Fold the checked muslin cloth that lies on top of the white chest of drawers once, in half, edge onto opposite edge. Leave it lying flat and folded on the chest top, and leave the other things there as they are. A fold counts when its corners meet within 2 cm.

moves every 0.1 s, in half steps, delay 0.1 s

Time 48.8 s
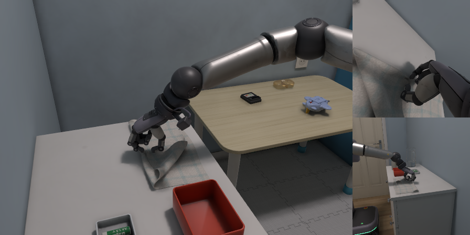C530 R484613401504600499400504507008t514525591i515553592m505537562r492534555e576548420

R504514499t500501500i500499500m500500501r500500501
Rt500502499i500498499m500500499r499500500
Rt500501500i500502500m500500501r500500501
hold
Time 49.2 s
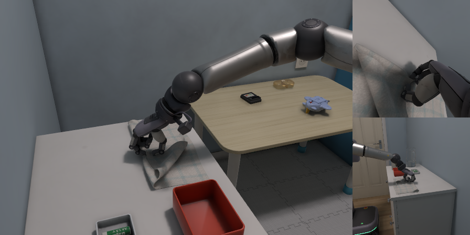C530 R484615401504600500400504507006t514526590i515551591m505537562r491534555e575549420

hold
Ri499502501
hold
R496498497
R490498498500498500500
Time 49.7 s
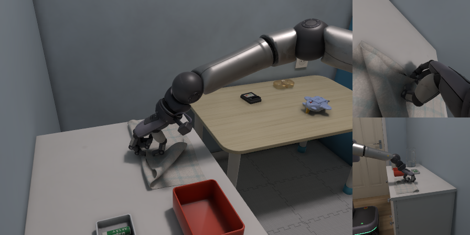C530 R484615401504600500400504507007t514526590i515553592m505537563r492534556e575549420

R486492498
R486484498e491504494
R494474499
R510468502i500499500
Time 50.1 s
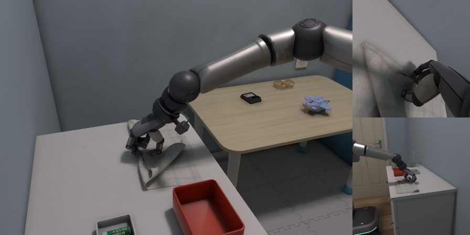C530 R482615401504600500400504506007t514526590i515554592m505537563r492534556e574549419

R518470503
hold
hold
hold
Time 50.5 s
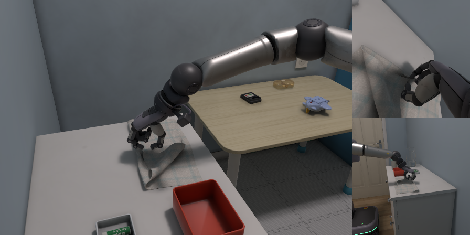C530 R484610401504600500400504506007t514526590i515553592m505537563r492534556e576549421

hold
R499504494
R497510491
R497516491
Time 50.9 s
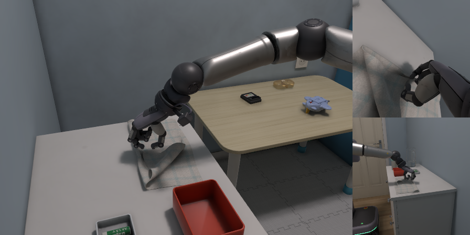C530 R484610401504600500400504506007t514526590i515553592m505537563r492534556e576549421

R499518496
R500518498
R500514498
R500512498
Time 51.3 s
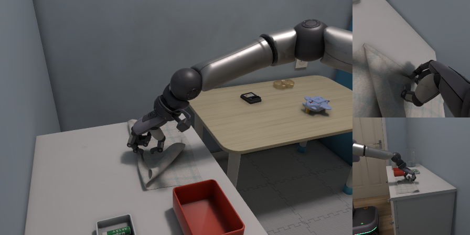C530 R483614401504600500400504506007t514526590i515553592m505537563r492534556e575549420

R500508498
R502506498
hold
hold
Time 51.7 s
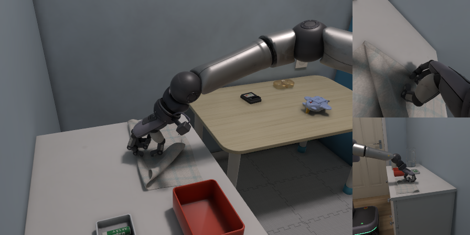C530 R483615400504600500400504506007t514526590i515553592m505537563r492534556e575549420

hold
R500494500500500498500
R500488502
R498486502
R494490499
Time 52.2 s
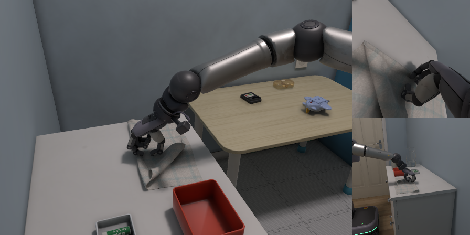C530 R483615401504600500400504506007t514526590i515553592m505537563r492534556e575549419

R492494499
R490498498
R492504499
R496506499
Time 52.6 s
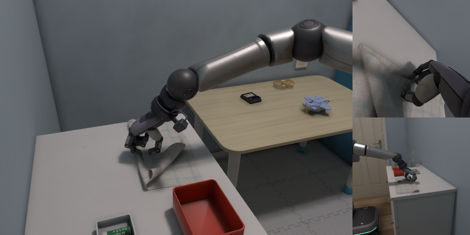C530 R482614401505600500400505506007t514526590i515553592m505537563r492534556e574549419

R500508498
R500506498
hold
hold
